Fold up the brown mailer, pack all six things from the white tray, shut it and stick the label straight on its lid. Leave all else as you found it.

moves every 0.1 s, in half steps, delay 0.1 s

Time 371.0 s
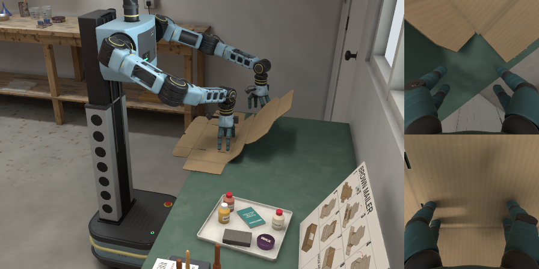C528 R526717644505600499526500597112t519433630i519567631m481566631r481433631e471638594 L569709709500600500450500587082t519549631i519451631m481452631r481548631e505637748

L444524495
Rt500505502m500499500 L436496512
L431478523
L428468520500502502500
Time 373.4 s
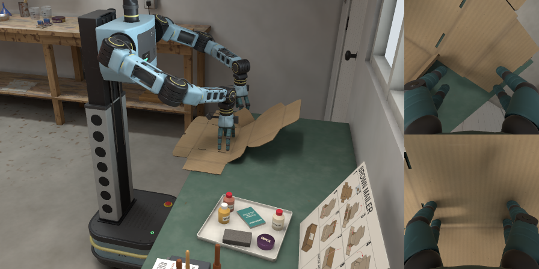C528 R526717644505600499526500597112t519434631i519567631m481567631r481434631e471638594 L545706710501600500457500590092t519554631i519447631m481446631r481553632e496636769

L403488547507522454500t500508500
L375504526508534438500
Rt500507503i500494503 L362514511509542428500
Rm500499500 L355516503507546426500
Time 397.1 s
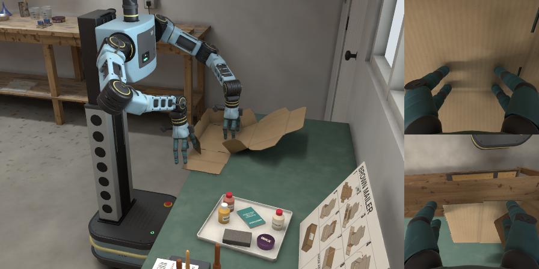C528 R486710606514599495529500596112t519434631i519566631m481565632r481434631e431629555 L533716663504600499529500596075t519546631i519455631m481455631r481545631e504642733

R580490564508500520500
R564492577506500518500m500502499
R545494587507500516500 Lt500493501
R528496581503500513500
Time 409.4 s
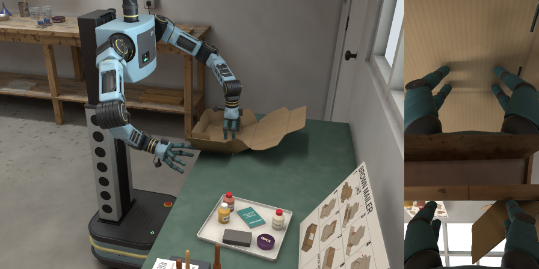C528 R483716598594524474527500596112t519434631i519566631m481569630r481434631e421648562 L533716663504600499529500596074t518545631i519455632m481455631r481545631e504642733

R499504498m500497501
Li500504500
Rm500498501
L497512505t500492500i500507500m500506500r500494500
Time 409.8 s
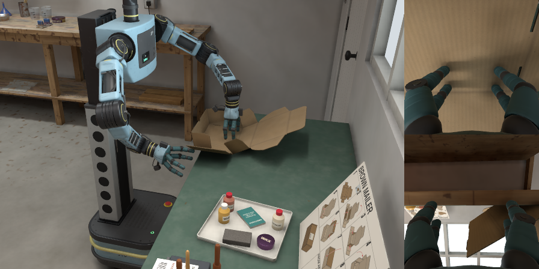C528 R482717598593524474527500596112t519434631i519566631m481567631r481434631e421648562 L533716663504600499529500596074t518545631i519455631m481455631r481545631e504642733

L497472503t500488500i500513500m500512500r500488500
L497426503m500512500
L500380502t500488500i500512500m500512500r500488500
L499356506t500494499i500509499m500510499r500490499
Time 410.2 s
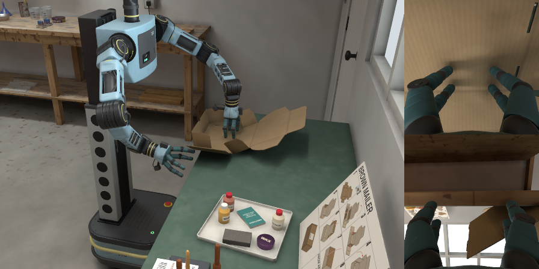C528 R483717598593525474527500596112t519434631i519566631m481566631r481434631e421648561 L534710663504600499529500596053t518534631i519465631m481465631r481536631e505640735

L511360523495504505500t500481495i500528492m500528492r500471492
L530376546489512514500t500495499i500508499m500508499r500492499
L554412578480520524500t500502501i500497501m500497501r500503501e504460571
L572446605472526532500
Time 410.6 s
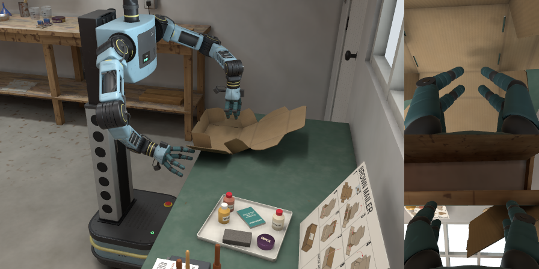C528 R483717598593524474527500596112t519434631i519566631m481566631r481434631e421648562 L536690667501600495532504595024t518522629i519482628m481482628r481517628e508632743

L585470620467528537500m500491502
L586486623464530539500
L575516608468526533500r500502500
L560544586473522527500
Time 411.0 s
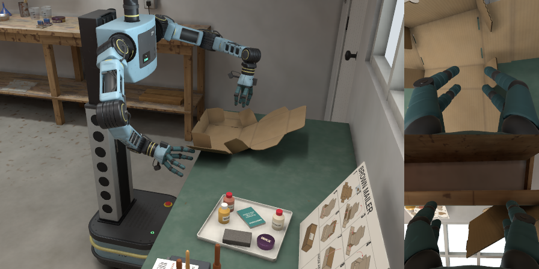C528 R483717598593524474527500596112t519434631i519566631m481566631r481434631e421648562 L549685684479596480543528586042t518529631i519471631m481472631r481528631e507631751

L536546556
hold
hold
hold
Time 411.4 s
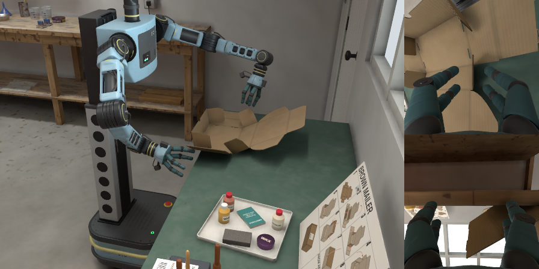C528 R483717598593525474527500596112t519434631i519566631m481566631r481434631e421648562 L555691693468591472546540579042t518529631i519471631m481472631r481529631e507632748

L498502501500500500500
hold
hold
hold
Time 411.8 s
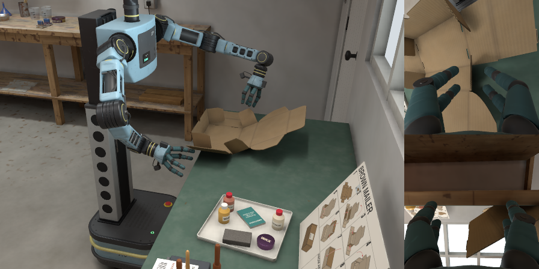C528 R483717598593524474527500596112t519434631i519566631m481566631r481434631e421648562 L555691693468591472546540579042t518529631i519471631m481472631r481529631e507632748

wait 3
L496498499
hold
hold
L498498501
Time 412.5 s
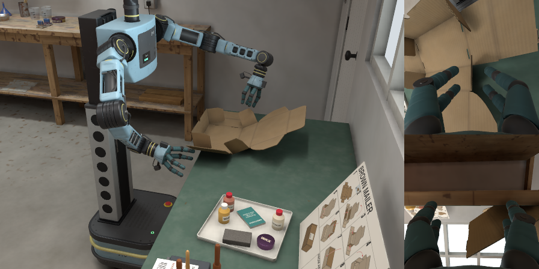C528 R483717598593524474527500596112t519434631i519566631m481566631r481434631e421648562 L554691693468591473546540579042t518529631i519471631m481472631r481529631e507632748

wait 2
L491518496502498499500t500496499i500506499m500505499r500495499
L484536488504498499500t500486496i500521494m500520494r500479494
L477552484t500494499i500509498m500509498r500491498
L475558482502498500500t500484496i500523492m500524492r500476492
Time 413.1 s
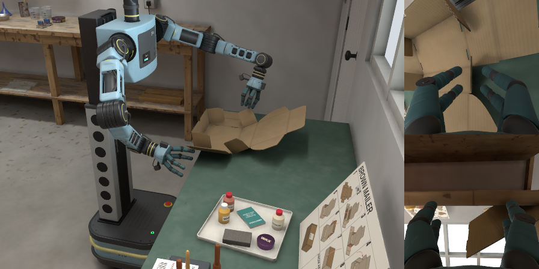C528 R483717598593524474527500596112t519434631i519566631m481566631r481434631e421648562 L553695692469591474545538580020t518520629i519484628m481483628r481517628e506634747

L475560482t500506502i500491503m500491503r500509503
L477558484
L484542488
hold
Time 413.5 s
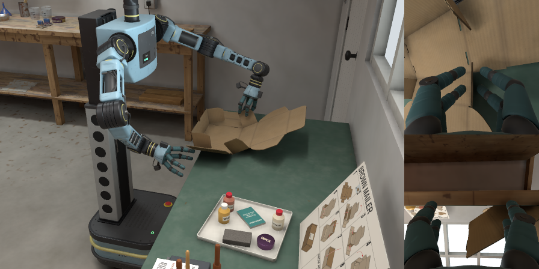C528 R483717598593524474527500596112t519434631i519566631m481566631r481434631e421648562 L550704689469591474545538581031t518524631i519478631m481478630r481522631e505638746

hold
Lt500496500i500505500m500504500r500495500
Li500505500r500495500
Li500505500r500495500
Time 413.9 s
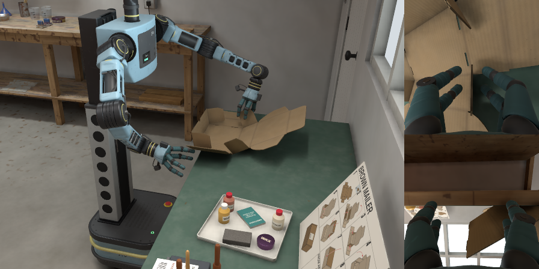C528 R483717598593524474527500596112t519434631i519566631m481566631r481434631e421648562 L549705689469591474545538581028t518523631i519478631m481478631r481522631e505639745

Lt500496500i500505500m500505500r500495500
Lt500496500i500505500m500504500r500495500
Lt500496500i500505500m500504500r500495500
Lt500496500i500505500m500504500r500495500
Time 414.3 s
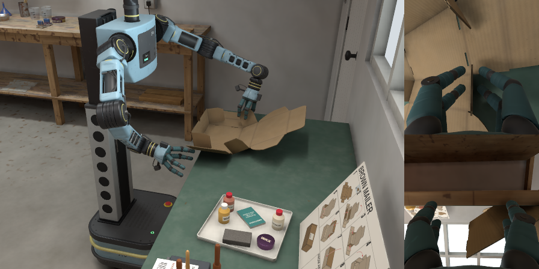C528 R483717598593524474527500596112t519434631i519566631m481566631r481434631e421648562 L549705689469591474545538581018t518518631i519484631m481482631r481517631e505639745

Lt500496500i500505500m500504500r500495500
Lt500496500i500505500m500504500r500495500
Lt500496500i500505500m500504500r500495500
Lt500496500i500505500m500504500r500495500
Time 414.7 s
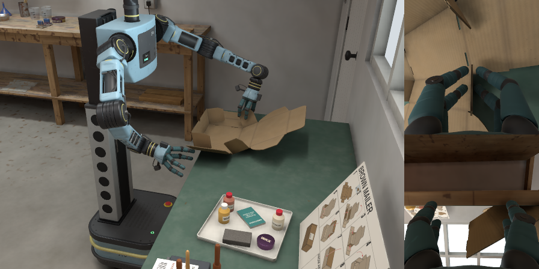C528 R483717598593524474527500596112t519434631i519566631m481566631r481434631e421648562 L549705689469591474545538581008t518513631i519489631m481487631r481511631e505639745

Lt500496500i500505500m500504500r500495500
Lt500496500i500505500m500504500r500495500
Lt500496500m500504500r500499500
Lt500496500i500500499m500504500
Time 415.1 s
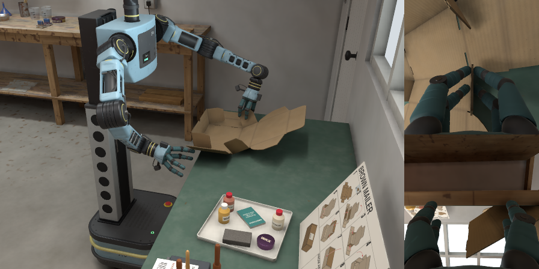C528 R483717598593524474527500596112t519434631i519566631m481566631r481434631e421648562 L549705689469591474545538581001t518509631i519492632m481491631r481508632e505639745

Lt500499500i500503499m500501500r500497499
Lt500489494i500520489m500517491r500480489
L498500501t500479487i500535476m500532478r500466476
Lt500473481i500542464m500539467r500459465
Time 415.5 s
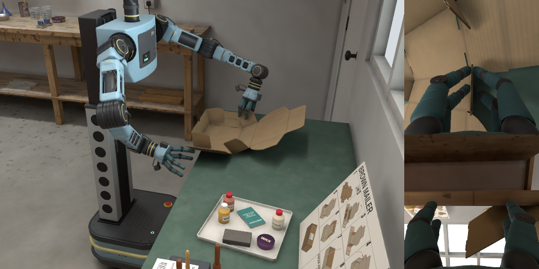C528 R483717598593524474527500596112t519434631i519566631m481566631r481434631e421648562 L549706689469591474545538581000t518507630i519494631m481493630r481506630e505639745

Li500540465m500538468r500460466
Lr500461467
L498498501500500498500t500475483
R500496502 L492500506493504486500
R499494504 L485502511486506474500e480502569
R501492504 L480504514480508464500
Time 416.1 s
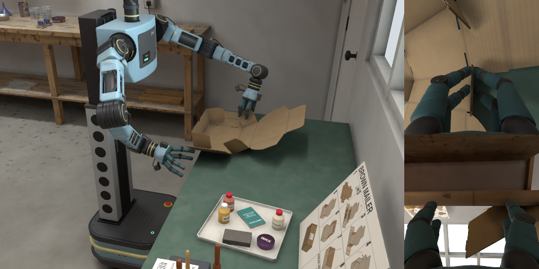C528 R483717598593524474527500596112t519434631i519566631m481566631r481434631e421648562 L549706689472592473547538580000t518506630i519494631m481493630r481505630e503639750

R501492506 L476506515477510460500
R501492506 L476508515475512459500
R501492506 L476508515475512457500
R501490504 L478510513475514457500
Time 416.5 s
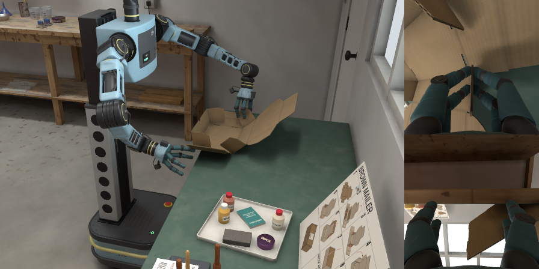C528 R483716599593524474527500596112t519434631i519566631m481566631r481434631e421647561 L547707691490592462559536573000t518506630i519494631m481493630r481505630e496640765

R501490504 L480512514477514458500
R501490504 L481512512479514456500
R501492506 L481514512479514456500
R501492506 L483514510479516456500
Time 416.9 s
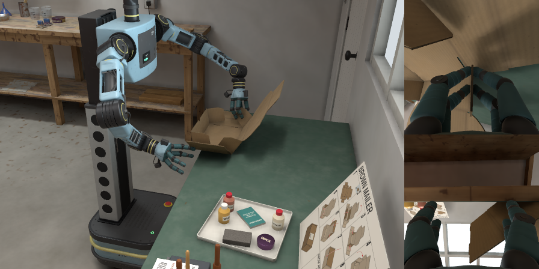C528 R483715599593525474527500596112t519434631i519566631m481566631r481434631e421647561 L544709692509587452571529564000t518506630i519494631m481493630r481505630e489640775

R501492506 L485516511479516456500
R501490506 L487516511482516455500
R499490504 L487516511484516455500
R499490504 L489522510487516458500
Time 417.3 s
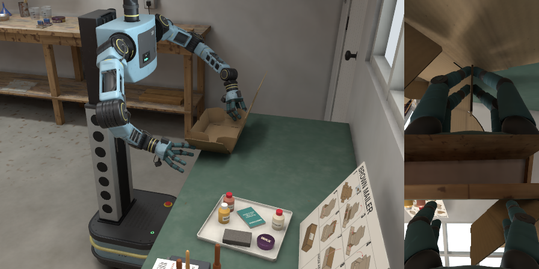C528 R484714600593525474527500596112t519434631i519566631m481566631r481434631e421647561 L543711694524577441582516555000t518506629i519494631m481493630r481505630e482640781

R499492504 L490526508488514462500
R501494504 L492522506
L495516505497504485500
Rm500500499
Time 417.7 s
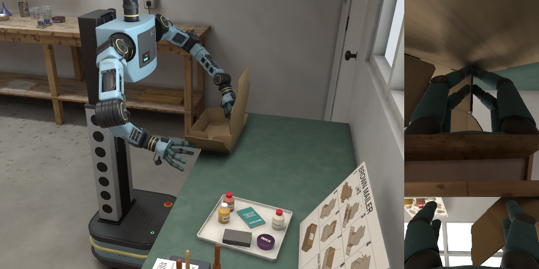C528 R484712601593524474527500596112t519434631i519566631m481566631r481434631e421647561 L542713694534568434587504549000t518506629i519495630m481494630r481506631e480641783

hold
Rm500501499
hold
R499496506
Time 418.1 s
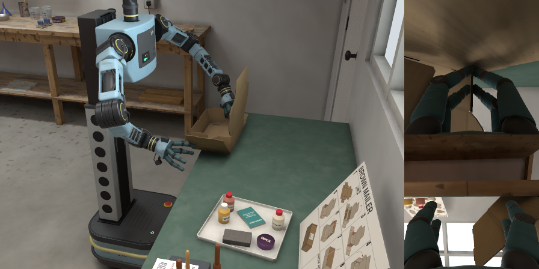C528 R484712601593524474527500596112t519434631i519566631m481565631r481434631e421647561 L542713694534567435587502549000t518506629i519495630m481494630r481506631e479641783

R496484524500502500500
R494472544500506500500m500502500
R502462560500506502500
R512456562501506504500
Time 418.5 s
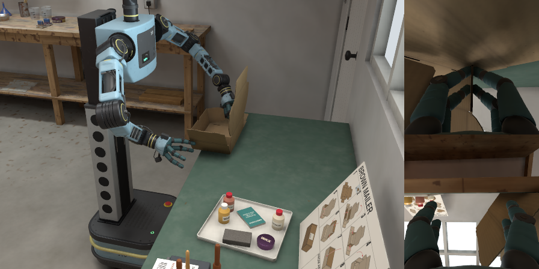C528 R483709605593525472529500596112t519434631i519566631m481565632r481434631e422648562 L542713694534567435587503549000t518506629i519495630m481494630r481506631e479641783

R524444549502502509500m500503499 Li500539467
R532434530505500515500e516476485
R534424514507500522500m500504499
R535420508509500525500m500504498
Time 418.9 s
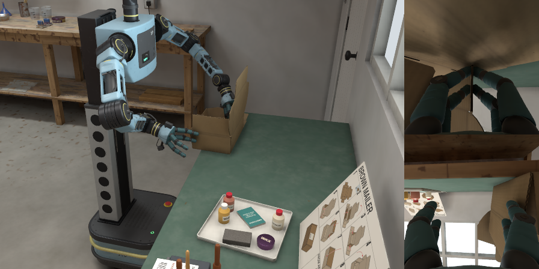C528 R487700611590532471530500595112t519434631i519566631m481565632r481434631e424647561 L542713694534567435587503549000t518506629i519495630m481494630r481506631e479641783

R537420507507500524500
R542426506505504524500m500503498
R548442507504510534500i500500499
R553460508508514547500i500501499
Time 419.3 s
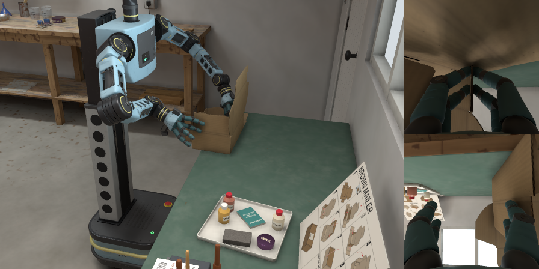C528 R493689612584546471532502595112t519434631i519564632m481567630r481434631e426641558 L542713694534567435587502549000t518506629i519495630m481494630r481506631e479641783

R555476511517504559500
R555486513528492566500t500501500i500502499m500498501r500502501
R547490517534490567500t500506502i500495502m500489504r500510503e539450491
R542492524532494567500t500514504i500484503m500477506r500521505e553460502
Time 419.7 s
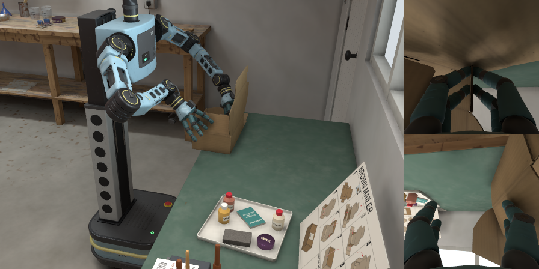C528 R501687613563574477531503595105t519435631i519557634m481565631r481436632e433636558 L542713695535567435587502549000t518506629i519495630m481494630r481506631e479641783

R536496531528498566500t500524505i500469502m500461505r500538504
R531500534524500563500t500526503i500465499m500459500r500541500
R525504533521500560500t500526499i500464494m500460494r500541494
R521506532518500554500t500519497i500475492m500473492r500527492
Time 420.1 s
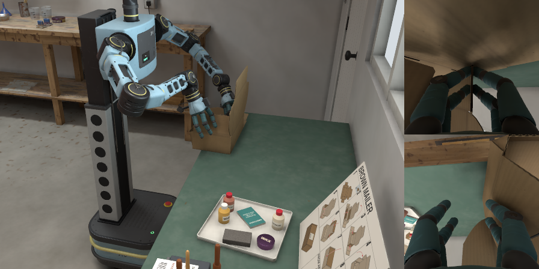C528 R505688617534593489530501595041t519464636i519521635m481523635r481478635e443633561 L542713695534567435587503549000t518506629i519494630m481494630r481506631e479641783

R516506528515500541500t500479495i500538495m500534496r500466496
R513508526510500529500t500476496i500550495m500540499r500460499
R509508523506500520500t500477497i500557492r500461499
R509510523505500515500t500495498i500542488m500516497r500485497
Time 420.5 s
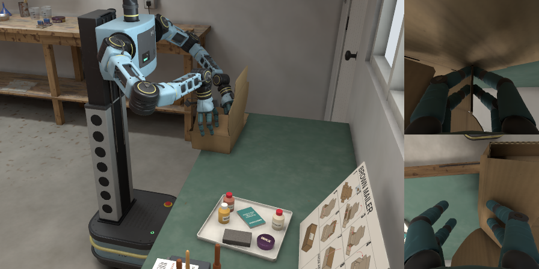C528 R507689621515599495530500596081t519448631i519545632m481547633r481453632e450633565 L542713695535567435587502549000t518507629i519495630m481494630r481506631e479640783

R508514520505502514500i500531489r500496499
R506516518504502511500t500505500i500503499m500498499r500503500
R505516515502500509500t500509501i500475506m500487501r500513501
R505516515501500506500t500519500i500456505m500471499r500529499
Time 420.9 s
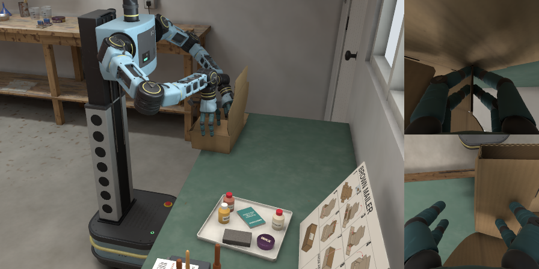C528 R508691624509600498530500595097t519451631i519564626m481549631r481451631e453635568 L542713695535567435587502549000t518507629i519495630m481494630r481506631e479640783

R505516514501500504500t500528497i500443497m500457493r500543492
R505516514t500529494i500448489m500458488r500542487
R506518512t500490500i500510501m500516500r500484500
R504518511t500482498i500527500m500527499r500472499
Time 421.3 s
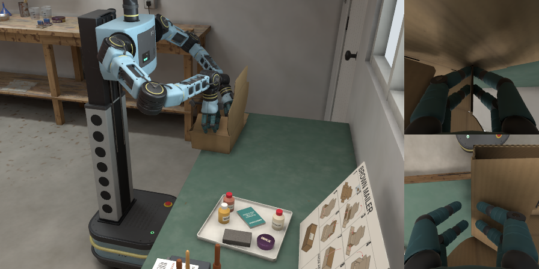C528 R509693626506600498530500595016t519478628i519510624m481511626r481490625e455636570 L542713695535567435587502548000t518507629i519495630m481494630r481506631e479640783

R503518507500500502500t500482501i500529504m500528504r500471504
R500520502503500507500t500502498i500508499m500505499r500497499
R500524498502500511500t500516497i500486495m500480495r500521495
R499526496502500511500t500520495i500478493m500472492r500528492
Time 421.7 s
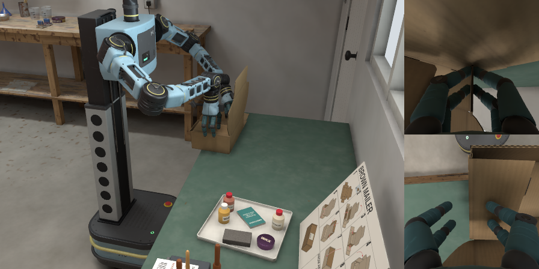C528 R509696627504600500530499595046t519466628i519528627m481533628r481469628e456637571 L542713695535567435587502548000t518507629i519495630m481494630r481506631e479641783

R497534493t500521492i500472487m500466486r500532486
R497540493t500516492i500478487m500474486r500523486
R496538493t500510490i500488484m500484484r500513484
Rt500486492i500524495m500523493r500475492
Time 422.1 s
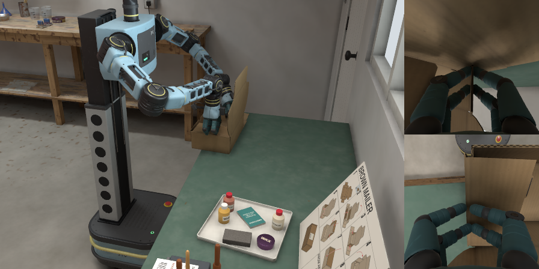C528 R509699626502600500530500595000t519488619i519501613m481505615r481494615e455638572 L542713695535567435587502548000t518507629i519495630m481494630r481506631e479641783

Rt500477501i500535506m500535503r500464502
R498514500501500502500t500474503i500533509m500535508r500467507
Rt500486503i500531510m500531509r500482506
Rt500495501i500525506m500515504r500496503
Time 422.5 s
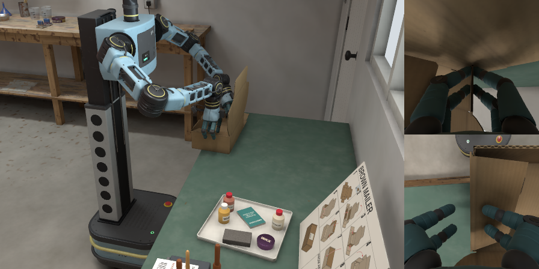C528 R509701626500600500530500595052t519463619i519531617m481535618r481465618e455639572 L542713695535567435587502548000t518507629i519495630m481494630r481506631e479641783

Ri500519503m500503501
R500504502t500503498i500505500m500497499r500501499
R501516504t500507498i500489497m500490498r500509498
R502528509t500513496i500476492m500480494r500519494
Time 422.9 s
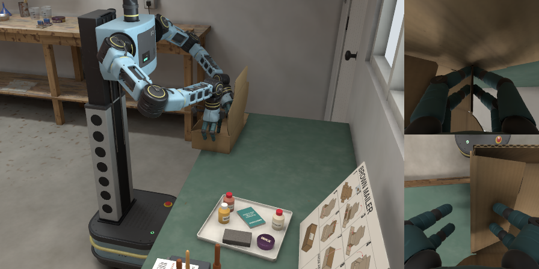C528 R509702626500600501530499595057t519466618i519539620m481536619r481465618e455639573 L542713695535567435587502548000t518507629i519495630m481494630r481506631e479641783

R504538511t500518494i500468486m500471488r500527488
R502542511t500517491i500470483m500472484r500526485
R503546507498500501500t500507496i500485492m500486493r500511494
R501544506t500498497i500506498m500506498r500494499
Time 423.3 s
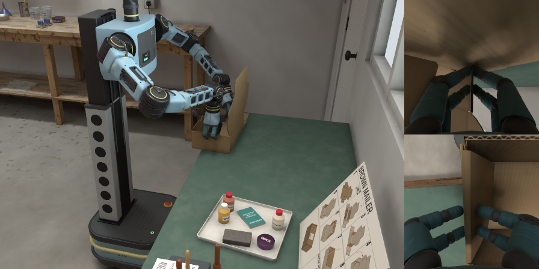C528 R510707628500600500530500595012t519484610i519512608m481512608r481486608e456642575 L542713695535567435587502548000t518507629i519495630m481494630r481506631e479640783

R501540504497500503500t500489501i500517502m500517502r500485503
R500534502497500505500t500495499i500514502m500513501r500491501
R499520496496500507500t500495500i500514501m500514500r500490500
R497514493496500507500t500501499i500506499m500506499r500501499
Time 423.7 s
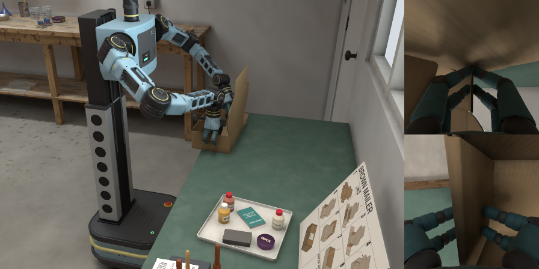C528 R510713628498600499530502595033t519476610i519525609m481525609r481474610e457644577 L542713695534567435587502548000t518507629i519495630m481494630r481506631e479640783

R497510493496500507500i500504499m500504499r500503499
R497510495496500507500t500502499i500503499
Rm500504500
Rm500504501
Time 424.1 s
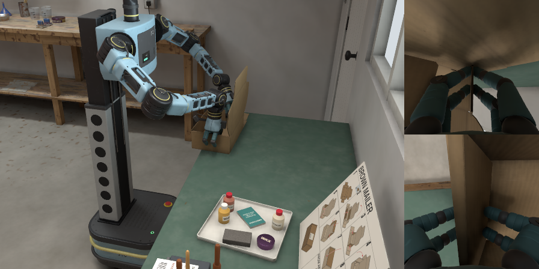C528 R509714628494600497530505595031t519477609i519524608m481524608r481477609e458644579 L542713695535567435587502548000t518507629i519495630m481494630r481506631e479640783

Ri500503501
Rt500501500i500502501m500502501r500501500
Rt500504498i500494498m500494498r500507497
R500502498t500510494i500485491m500485492r500515491
Rt500514490i500477484m500478485r500521484
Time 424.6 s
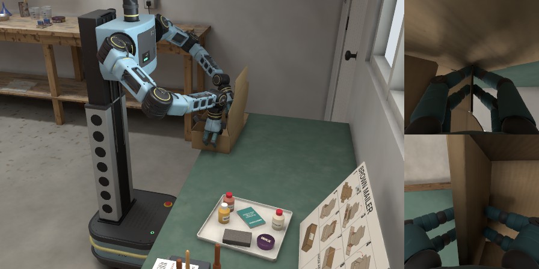C528 R509714628493600497530505595027t519480608i519523608m481523608r481480608e458644579 L542713695534567435587502548000t518507629i519495630m481494630r481506631e479640783

Ri500481486r500516487
Rt500496503i500503504m500502504r500495504
Rt500493504i500507507m500506506r500492506
Rt500491504i500512509m500511509r500489508
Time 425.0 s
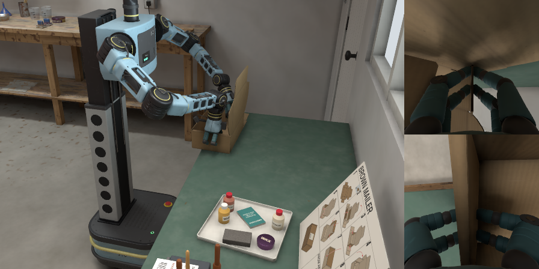C528 R509715627493600497530505595011t519485607i519512604m481512604r481486605e458644579 L542713695534567435587502549000t518507629i519495630m481494630r481506631e479640783

R500498502t500496502i500506504m500506504r500494504
Rt500502499i500498499m500498499r500502499
Rt500508496i500490494m500490494r500511494
Rt500503498i500494497m500494497r500506497
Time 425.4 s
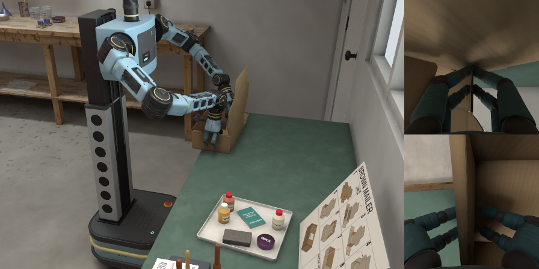C528 R509714627493600497530505595023t519480609i519519610m481519610r481480610e458644579 L542713695535567435587502548000t518507629i519495630m481494630r481506631e479640783

Rt500507496i500489493m500489493r500512493
Rt500500501i500500501m500500501r500501500
R500500500t500505498i500494497m500494497r500507496
R500498500t500507496i500491495m500491495r500511492
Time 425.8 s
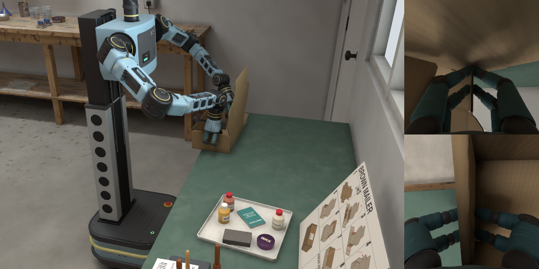C528 R509714627493600497530505595010t519485607i519511605m481511606r481486607e458644579 L542713695535567435587502549000t518507629i519495630m481494630r481506631e479640783

Rt500506495i500492494m500491494r500511492
Rt500508494i500488491m500488490r500515488
Ri500490492m500490492
R500498500t500508494i500488491m500488490r500515488
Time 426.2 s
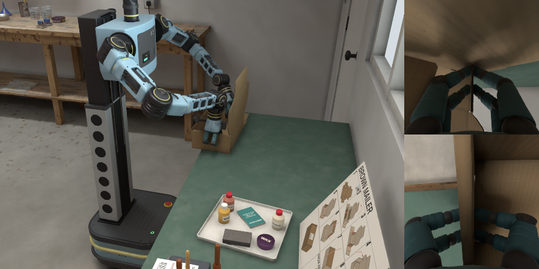C528 R509714627493600497530505595003t519489606i519508604m481508605r481489606e458644578 L542713695535567435587502549000t518507629i519495630m481494630r481506631e479640783

Ri500488490r500515487
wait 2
R499498496498498500500
R498500491494498501500
R495502486489500504500
R494504482486500505500
R494504480489500504500e510492502
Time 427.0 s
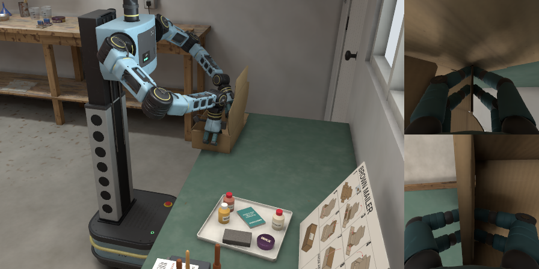C528 R509714626493600493530509595003t519489605i519508604m481508605r481489606e459644579 L542713695534567434587503549000t518507629i519495630m481494630r481506631e479641783

R493504484
R495502486496500501500m500487489
R494502488
hold
